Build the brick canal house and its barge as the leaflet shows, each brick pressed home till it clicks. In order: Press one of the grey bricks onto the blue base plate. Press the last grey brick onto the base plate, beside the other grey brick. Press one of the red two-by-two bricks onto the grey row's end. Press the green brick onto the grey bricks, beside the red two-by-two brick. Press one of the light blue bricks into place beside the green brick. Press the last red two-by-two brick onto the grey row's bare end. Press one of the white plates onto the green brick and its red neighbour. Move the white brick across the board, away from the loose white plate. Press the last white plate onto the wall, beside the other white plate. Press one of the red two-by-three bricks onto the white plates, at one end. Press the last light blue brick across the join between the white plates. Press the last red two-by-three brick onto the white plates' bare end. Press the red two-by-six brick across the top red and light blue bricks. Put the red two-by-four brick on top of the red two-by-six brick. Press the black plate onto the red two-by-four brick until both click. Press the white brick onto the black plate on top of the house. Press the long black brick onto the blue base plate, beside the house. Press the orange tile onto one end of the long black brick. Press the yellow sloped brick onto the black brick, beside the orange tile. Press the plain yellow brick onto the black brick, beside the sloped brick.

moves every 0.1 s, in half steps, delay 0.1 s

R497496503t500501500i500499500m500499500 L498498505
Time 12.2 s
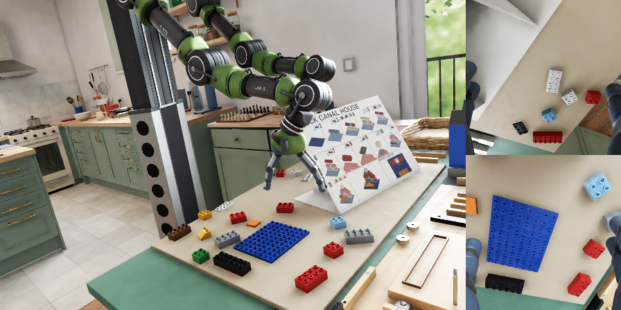C515 R526582457500600500591500459126t500425646i512574647m488574647e480498505 L550571530500600500409500541126t500575645i512426647m488426647e517493592

R491500499500494500500t500509500i500491500m500491500 L496510512499502496500
R481504490500486500500t500512500i500488500m500488500 L491528522494506489500
R467510480500476500500t500511500i500489500m500489500 L483558538491510480500
R454514472500468500500t500510499i500490499m500490499 L476584553488514472500
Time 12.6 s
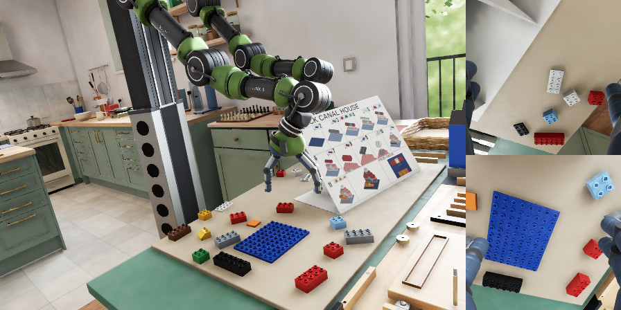C515 R524583456500600500593500464112t500435646i512564647m488564647e480498505 L549574532503600499410504543126t500575645i512426647m488426647e516495594

R443516471500462500500t500511500i500489500m500489500 L476600566488520466500
R438518473498460501500t500511500i500489500m500489500 L480604575489526463500
R435518478498458501500t500512500i500488500m500488500 L499582581494540466500
R432520481498458501500t500501500i500499500m500499500 L523546589502556470500
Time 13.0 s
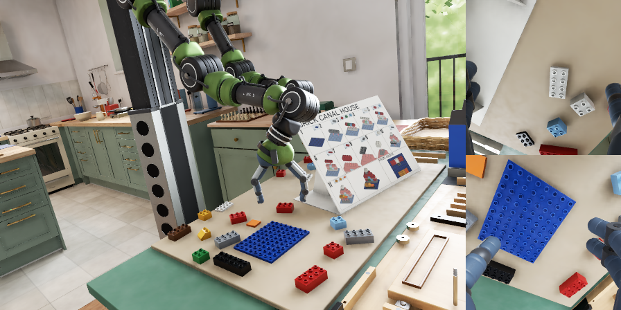C515 R515586450500600501599500486087t500447646i512551647m488551647e475502506 L546591543522597490419524553126t500575645i512426647m488426647e504510608

R428520487500458500500t500508500i500494500m500494500 L550498588509568478500
R422520495500458500500t500503500 L565458583516572486500
R415520504498460501500t500504500i500496500m500496500 L573432574521574493500
R407520513498460501500t500506500i500496500m500496500 L576418571524572496500
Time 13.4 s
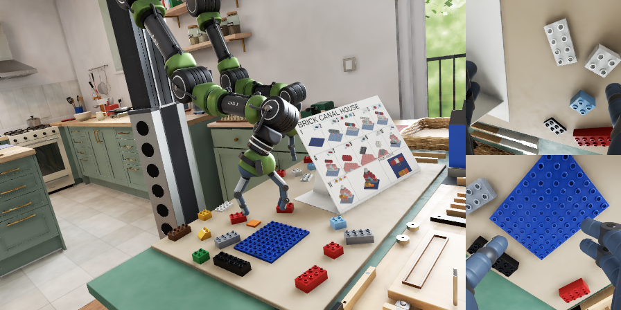C515 R502590448500600501599500512074t500454646i512545647m488545647e466509511 L555591557529594484450529581126t500575645i512426647m488426647e498517620

R400520522498460501500t500516498i500489499m500489499 L579414568525572498500
R396520530500458500500t500504500i500496500m500496500 L578412566523572498500
R403518532500462500500t500496500i500502500m500502500 L578412566522572497500
R416514527498468501500 L576412567520572497500
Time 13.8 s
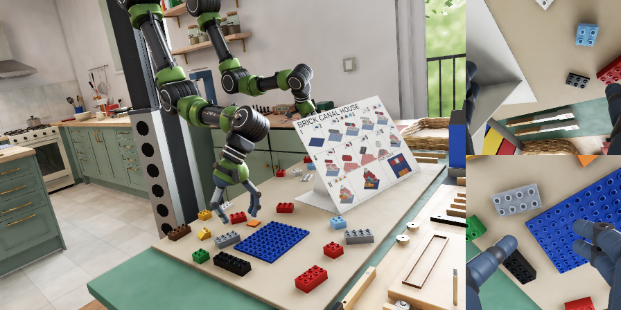C515 R485594451500600501593500536059t500463645i512538647m488538647e452518523 L569576569523596485491517598126t500575645i512426647m488426647e499517624

R441508520498478501500 L574412567518570498500
R468504511498488501500 L572408566519568500500
L567404564518564502500
L562400561518560504500
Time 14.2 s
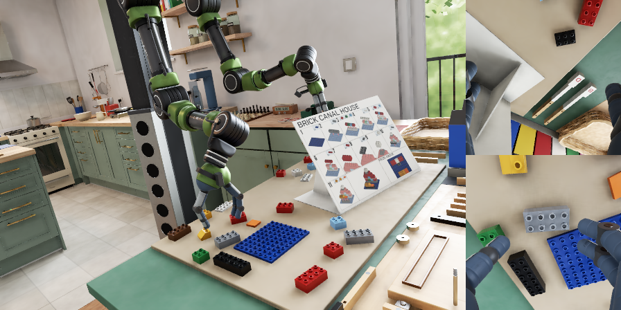C515 R475595454500600500588500547070t500456646i512543647m488543647e443521532 L582560580518598487533507594126t500575645i512426647m488426647e501518627

R499500503 L555396559517554507500
L550390559518550509500
L543386557517546511500
L539386556515542514500
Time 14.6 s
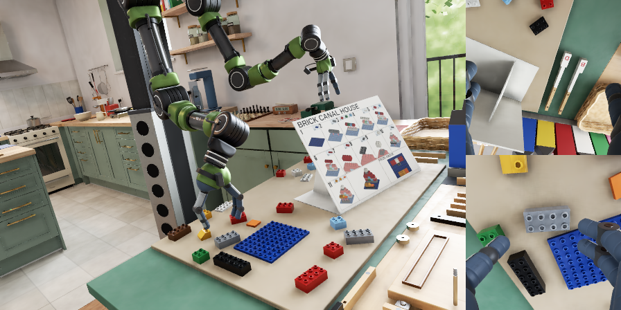C515 R475595454500600500588500548070t500456646i512543647m488543647e443521533 L591542590510599492562500579126t500575645i512426647m488426647e507516627

L534400549513538512500
L530420543510530511500
L519448529507522508500
hold
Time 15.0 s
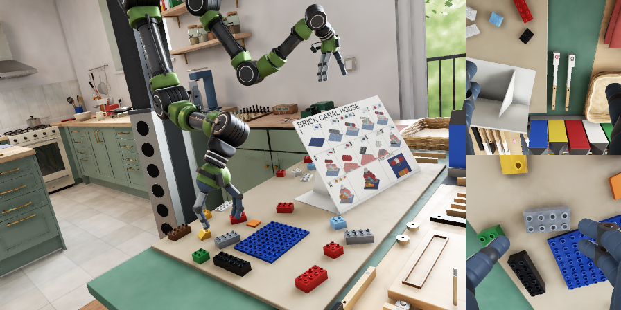C515 R475595454500600500588500547070t500456646i512543647m488543647e443521533 L598525599501600499577500564126t500575645i512426647m488426647e517512626

L500490506503504501500
hold
hold
hold
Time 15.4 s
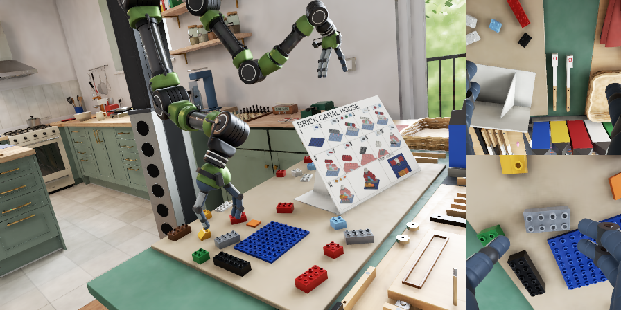C515 R475595454500600500588500547070t500456646i512543647m488543647e443521533 L598523600500600500579500561126t500575645i512426647m488426647e519511626

hold
L499500503
R499498503
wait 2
R503528501 L497498503
R504556501499502498500
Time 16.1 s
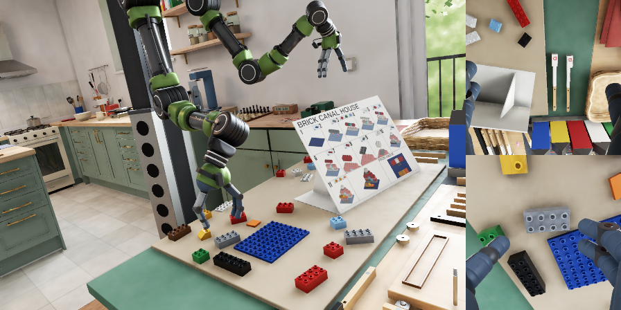C515 R475596454500600500588500547070t500456646i512543647m488543647e443521533 L598523600500600500579500561126t500575645i512426647m488426647e519511626

R506568500
R504558501
R501550502
R499542503
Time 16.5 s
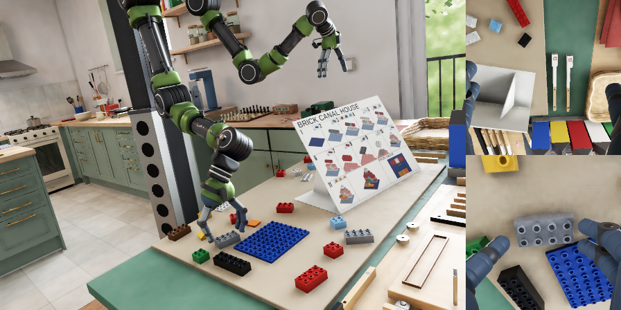C515 R476607454500600500588500547070t500456646i512543647m488543647e445521530 L598523600500600500579500561126t500575645i512426647m488426647e519511626

R499528503500500500500
hold
hold
hold
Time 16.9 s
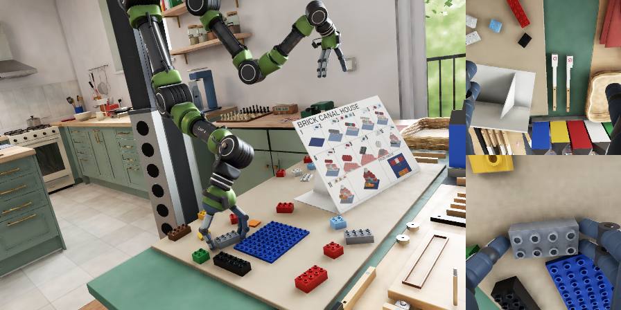C515 R476611454500600500588500547070t500456646i512543647m488543647e447520527 L598523600500600500579500561126t500575645i512426647m488426647e519511626

hold
R499496503
R499488503
Ri500501500m500501500
R498490501
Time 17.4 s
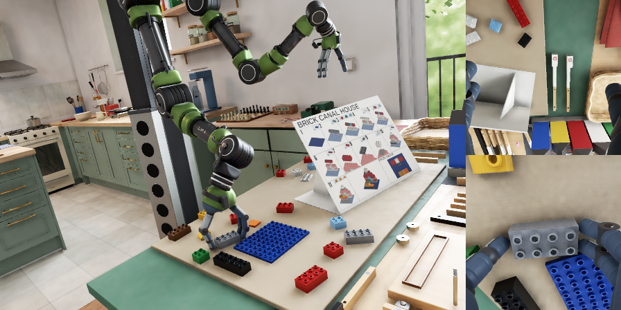C515 R476610454500600500589500547071t500456646i512543647m488543647e446520528 L598523600500600500579500561126t500575645i512426647m488426647e519511626

hold
hold
hold
Rt500504500i500496500m500496500
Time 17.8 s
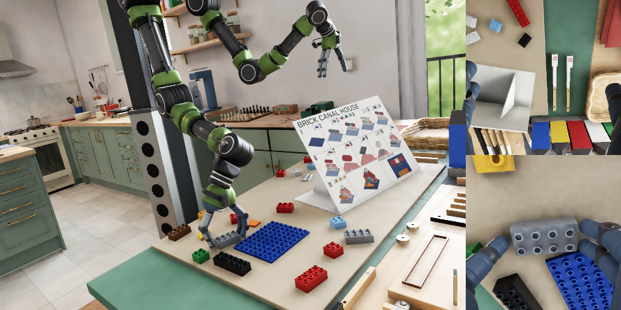C515 R476609454500600500588500547071t500456646i512544647m488544647e446520528 L598523600500600500579500561126t500575645i512426647m488426647e519511626

Rt500505500i500495500m500495500
Rt500505500i500495500m500495500
Rt500505500i500495500m500495500
Rt500505500i500495500m500495500
Rt500501500i500499500m500499500
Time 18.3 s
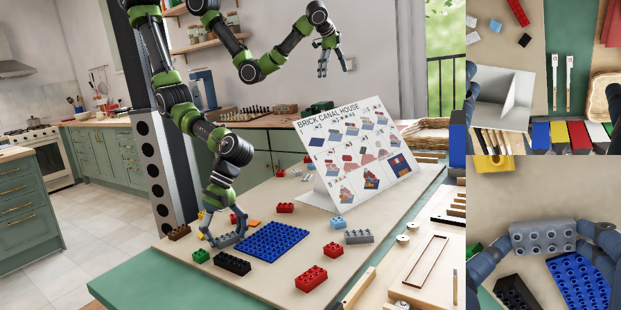C515 R476609454500600500589500547061t500461646i512539647m488539647e446520528 L598523600500600500579500561126t500575645i512426647m488426647e519511626

Rt500510498i500493499m500493499
Rt500521495i500485497m500485497
R499498503t500528492i500479496m500479496
Rt500526493i500479496m500479496
R499494503t500526493i500477496m500477496
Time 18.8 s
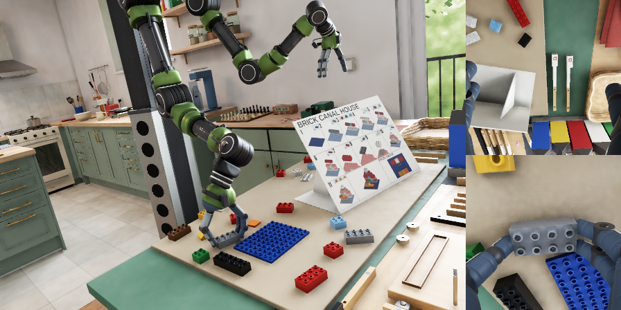C515 R476609454500600500589500547058t500463645i512538646m488538646e446520528 L598523600500600500579500561126t500575645i512426647m488426647e519511626

R504480501500498500500
R511464496500494500500
R532466489501484497500
R551478482503474497500
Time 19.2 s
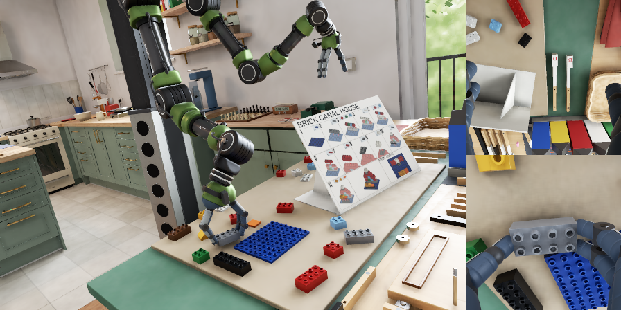C515 R477607454500600500588500548058t500464645i512538647m488538647e446520529 L598523600500600500579500561126t500575645i512426647m488426647e519511626

R567492479503468497500
R569500478503468497500
R561504481501472496500
R549502483501476496500
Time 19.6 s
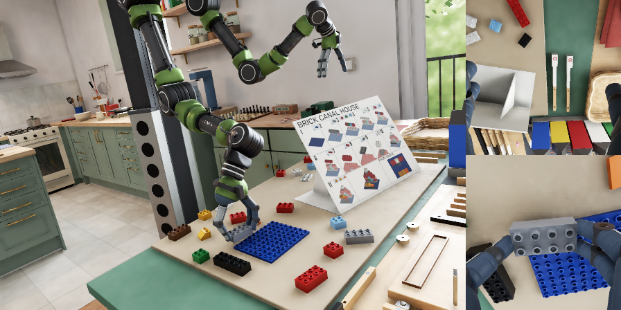C515 R487605451501600502579498562058t500464645i512538647m488538647e450519525 L598523600500600500579500561126t500575645i512426647m488426647e519511626

R528500490
hold
hold
R499498503
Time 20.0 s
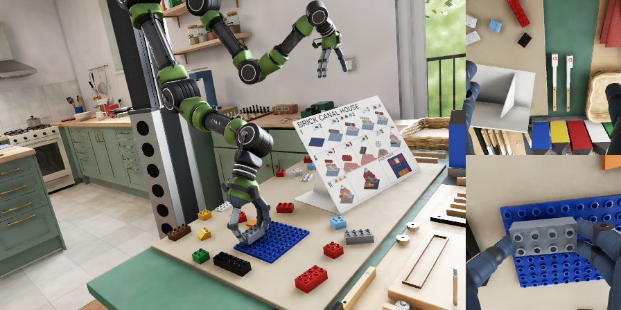C515 R494605448503600503572496570058t500464645i512538647m488538647e454517521 L598523600500600500579500561126t500575645i512426647m488426647e519511626

hold
hold
R501504504499498503500
R502508506497498503500
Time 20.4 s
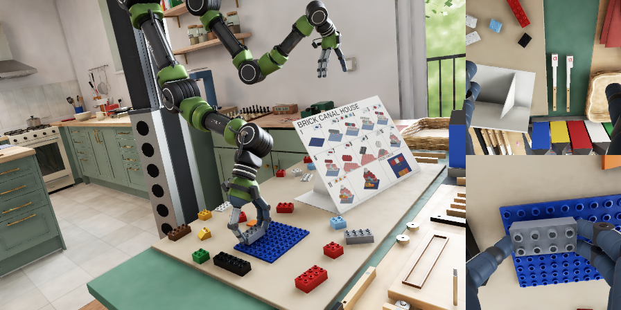C515 R494605448503600503572496570058t500464645i512538647m488538647e454517522 L598523600500600500579500561126t500575645i512426647m488426647e519511626

R502508506
R499506504499500503500
R500504500
R501502497
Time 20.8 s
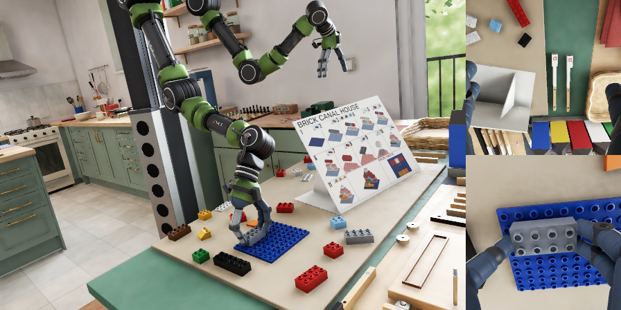C515 R494607449501600502571498570058t500464645i512538647m488538647e455517521 L598523600500600500579500561126t500575645i512426647m488426647e519511626

hold
R500502500
R498510501
R499520503
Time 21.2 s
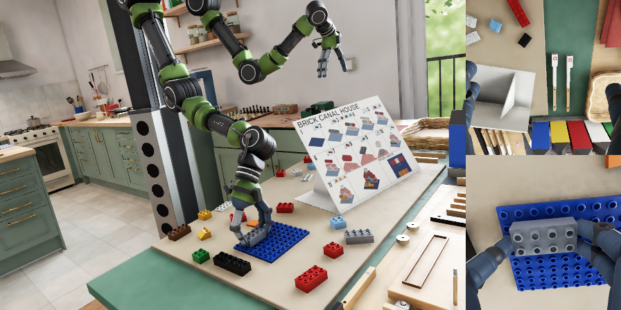C515 R495607448501600502571498570058t500464645i512538646m488538647e456516520 L598523600500600500579500561126t500575645i512426647m488426647e519511626

R497526503
R497532503
hold
hold
